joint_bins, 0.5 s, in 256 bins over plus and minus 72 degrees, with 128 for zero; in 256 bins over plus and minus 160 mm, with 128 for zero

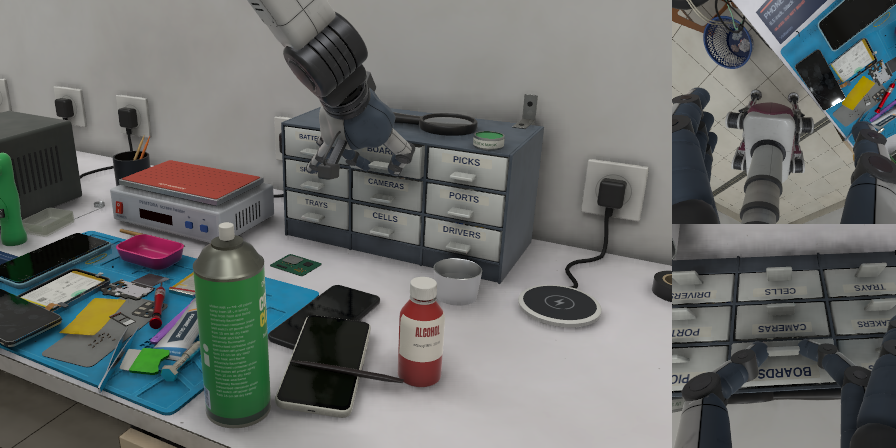R joints 116 17 -40 95 -36 27 -29, 529 -661 157, 50 -45 -74, 67 74 0, 26, tips 0 -23 145, 23 94 136, 0 20 146, -23 94 136. L joints 117 1 64 78 120 73 -23, 529 -49 284, 0 0 -100, 0 -100 0, 126, tips 0 76 145, 23 -74 147, 0 -74 147, -23 -74 147. Torso joints 238. Camera -356 -352 453, 89 -25 -38, -27 -96 0

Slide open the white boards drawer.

128 114 124 158 144 148 120 23 128 128 128 128 123 131 128 128 128 128 123 131 128 128 128 128 128 128 128 255 128 128 128 128 128 128 128 128 128 128 128 128 128
